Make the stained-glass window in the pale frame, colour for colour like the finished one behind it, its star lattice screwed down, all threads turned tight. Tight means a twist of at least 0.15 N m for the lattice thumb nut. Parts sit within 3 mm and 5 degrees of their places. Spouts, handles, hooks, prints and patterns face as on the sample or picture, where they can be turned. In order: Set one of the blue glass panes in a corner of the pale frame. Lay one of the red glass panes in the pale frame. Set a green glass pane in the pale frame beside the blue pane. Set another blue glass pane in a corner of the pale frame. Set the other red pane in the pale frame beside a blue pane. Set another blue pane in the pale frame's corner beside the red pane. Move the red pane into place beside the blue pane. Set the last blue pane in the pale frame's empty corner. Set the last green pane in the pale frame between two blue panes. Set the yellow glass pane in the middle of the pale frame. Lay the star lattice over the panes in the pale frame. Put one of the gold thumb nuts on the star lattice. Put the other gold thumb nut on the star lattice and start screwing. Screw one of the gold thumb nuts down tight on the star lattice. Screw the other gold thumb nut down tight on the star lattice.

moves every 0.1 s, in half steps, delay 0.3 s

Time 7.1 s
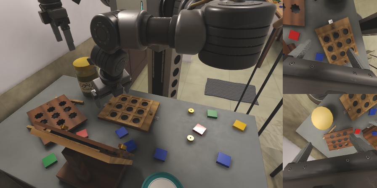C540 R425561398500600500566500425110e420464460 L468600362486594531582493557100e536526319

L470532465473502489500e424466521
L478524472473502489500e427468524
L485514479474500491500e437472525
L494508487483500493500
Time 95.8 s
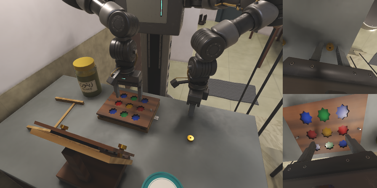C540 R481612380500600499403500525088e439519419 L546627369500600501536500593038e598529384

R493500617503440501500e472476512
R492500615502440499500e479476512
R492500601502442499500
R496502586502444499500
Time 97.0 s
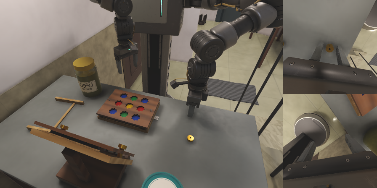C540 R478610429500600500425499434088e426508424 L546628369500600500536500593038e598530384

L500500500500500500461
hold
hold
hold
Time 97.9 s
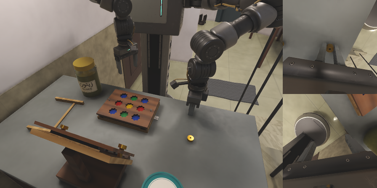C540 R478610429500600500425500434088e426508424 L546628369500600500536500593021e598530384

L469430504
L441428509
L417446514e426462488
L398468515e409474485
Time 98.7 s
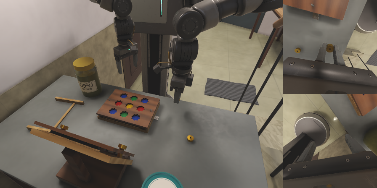C540 R478610429500600500425500434088e426508424 L528611372500600500536500593021e586520382

L389500516498500501500e398504508
L390500518
L390498518
L390498518
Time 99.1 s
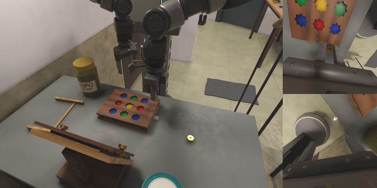C540 R478610429500600500425500434088e426508424 L505611375500600500536500593021e563517381

L390500518
L392502517
L395502517
L405504515e405512549
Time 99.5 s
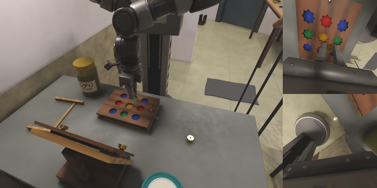C540 R478610429500600500425500434088e426508424 L483611379500600500536500593021e542519385

L421506513e423508546
L442508508
L463514506
L482514503
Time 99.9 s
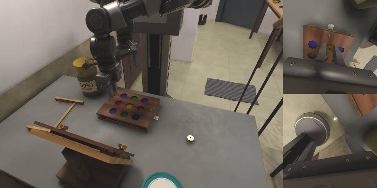C540 R478610429500600500425500434088e426508424 L462612382500600500536500593021e521522394

hold
hold
hold
hold
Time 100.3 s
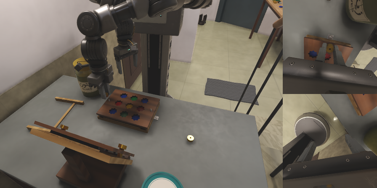C540 R478610429500600500425500434088e426508424 L455614383500600500536500593021e512525400

L502500499
L506502498
L509502496
L512502496
L510502498
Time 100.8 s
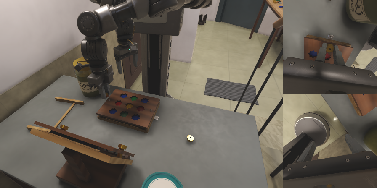C540 R478610429500600500425500434088e426508424 L456614383500600500536500593021e512525400

L509504499
L506506498
L502508499
L500510500
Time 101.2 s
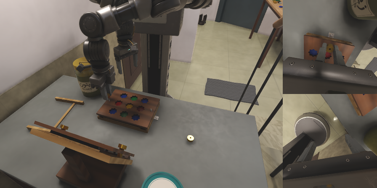C540 R478610429500600500425500434088e426508424 L458615382500600500536500593021e514525398

L500512500
L500512500
L500512500
L500508500
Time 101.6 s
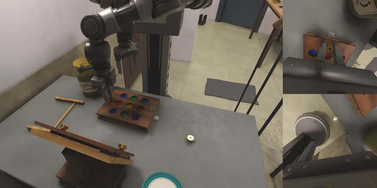C540 R478610429500600500425500434088e426508424 L458616382500600500536500593021e514526398

hold
hold
hold
L500500500
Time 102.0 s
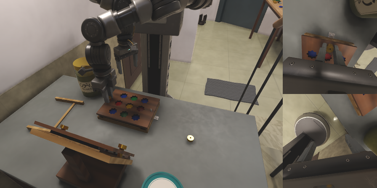C540 R478610429500600500425500434088e426508424 L458618382500600500536500593021e514527398

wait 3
R500500500500500500460 L500500500500500500520
R500500500500500500460
R500500500500500500460
R500500500500500500471
L500500500
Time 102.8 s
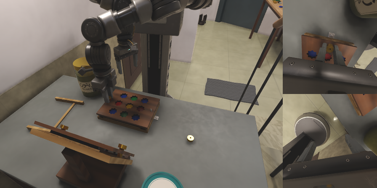C540 R478610429500600500425500433085e426508424 L458618382500600500536500593025e514527398

hold
hold
hold
L503482498
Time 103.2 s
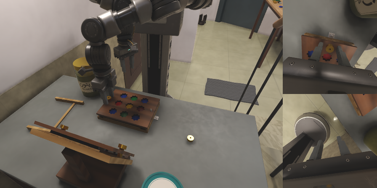C540 R478610429500600500425500434042e426508424 L458618382500600500536500593041e514527398

R499498498500496500500 L513468494500496500500
R495498486500480500500 L542468476500486500500
R488500469500462500500 L575484457500474500500
R478500444500446500500 L598492442500468500500
R471500427500436500500 L601498439500468500500
R466498416500428500500 L601498439500468500500e590494462
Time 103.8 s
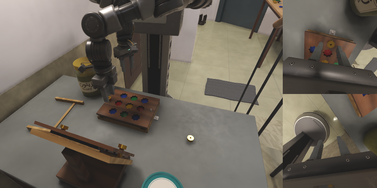C540 R477610428500600500429500430042e425508424 L461614380500600500533500594041e518524396

R463498411500424500500 L601498442500466500500e588494468
R463498409498422501500 L601498442500466500500
R463498409498420501500e504490502 L603502441502468499500
R466498412499420498500e513488501 L601502439502468499500
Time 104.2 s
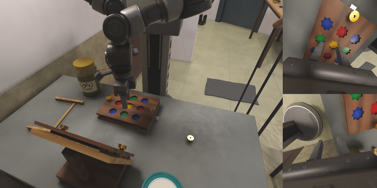C540 R472610415500600501465501407042e420508425 L482613368500600499510501599041e537523386

R465498417500422500500 L603500441500468500500
R471498430500426500500 L603498441500468500500
R477498443498430501500 L603498441500468500500
R484500460499436498500 L600504440499466498500
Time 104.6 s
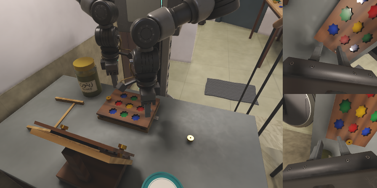C540 R465609396500600501518501402042e421507426 L502613356500600500487500599041e554523381

R488500472500446500500 L595508444499466498500
R493500486500468500500 L581514451500468500500e536508499
L566520462500468500500
L543524475500468500500
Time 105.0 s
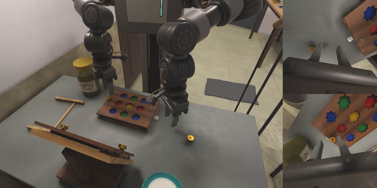C540 R459609384500600501563500422042e425506425 L523613344500600500465500594041e568525380

R500498500 L525524487499470498500
L508514494499480498500
L502506499
hold
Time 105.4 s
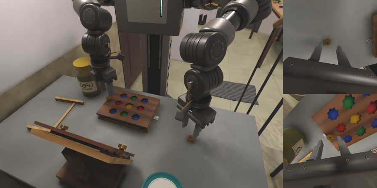C540 R459609382500600501573500432042e426505425 L537617336500600500444500583041e574528380

hold
hold
R500522500500500500497 L500520500500502500497
R498542501 L500540500
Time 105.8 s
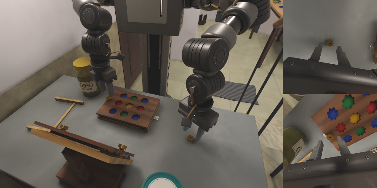C540 R459609382500600501573500431042e426505425 L538619335500600500437500578041e575530379

R498548501 L501548502500500500500
R499538498 L500538500
R500522500 L500520500
hold
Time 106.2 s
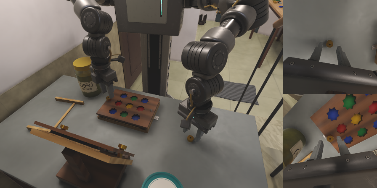C540 R459612382500600501573500431041e426508424 L538621335500600500438500578041e574532379

hold
hold
L500500500
hold
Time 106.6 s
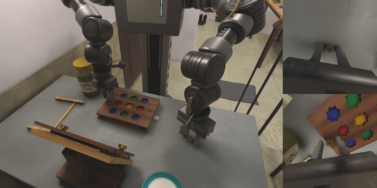C540 R458618382500600501573500431039e427512423 L538628335500600500437500578038e574535379

hold
L500500500500500500462
hold
hold
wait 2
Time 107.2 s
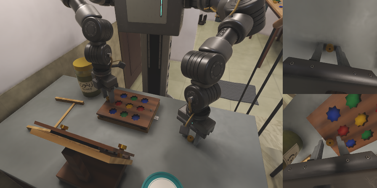C540 R458618382500600501573500431039e427512423 L538628335500600500437500578038e574536379

hold
L498490501500498500500
L499472503500496500500
L491450508500488500500
L478432518500480500500
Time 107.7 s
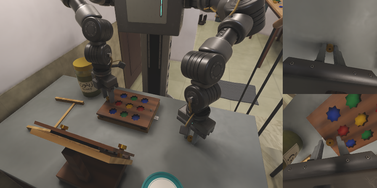C540 R458618382500600501573500431039e427512423 L538628335500600500437500578021e574536379

L457430532500474500500e493444505
L437444546500472500500e479444505
L423466558500470500500e466458504
L417484563501470502500e461478503
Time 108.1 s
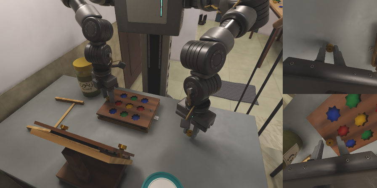C540 R458618382500600501573500431039e427512423 L536619337500600500431500573021e575531379

L416494565501470502500e453484503
L420500563501472502500e446492503
L428502555500472500500
L438506548500472500500
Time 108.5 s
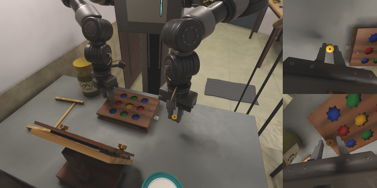C540 R458618382500600501573500431039e427512423 L524611346500600499420501559021e569522380

L454510535501474502500
L473516521501478502500
L486514512501484502500
L495508503500492500500
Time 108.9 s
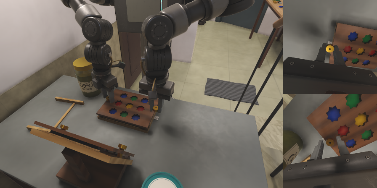C540 R458618382500600501573500431039e427512423 L507612359500600499408501540021e560522381

hold
hold
hold
L502500503
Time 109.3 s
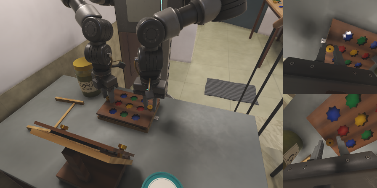C540 R458618382500600501573500431039e427512423 L503614362500600500404500529021e557524381

L503500508
L504500509
L505500511
L504502512
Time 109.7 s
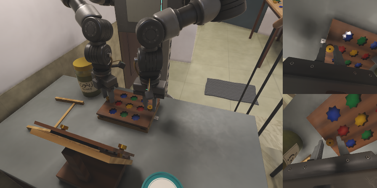C540 R458618382500600501573500431039e427512423 L503614362500600500404500529021e557525381

L502504510
L502508506
L501510502
L500510500
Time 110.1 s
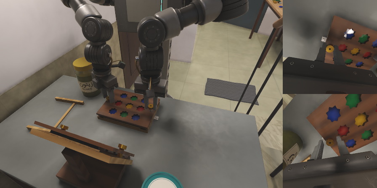C540 R458618382500600501573500431039e427512423 L504614364500600500404500529021e559525381

L500510500
L500512500
L500512500
L500508500
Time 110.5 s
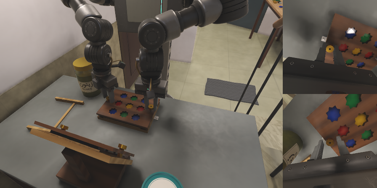C540 R458618382500600501573500431039e427512423 L504616365500600500404500529021e559526380

L501504502
hold
hold
R500500500500500500461
